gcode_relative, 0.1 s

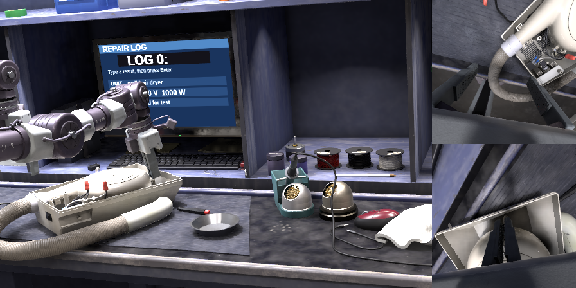R 752 -322 981, 14 -11 -98, -61 -79 0, 5. L 507 -79 1078, 0 0 -100, 0 -100 0, 104. Camera -829 -1184 1507, 89 38 -24, 37 -92 -10

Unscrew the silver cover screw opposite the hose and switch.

T1 G91 G1 X0.1 Y1.2 Z-0.2 A0.5 B0.5 C7.3 S0.0
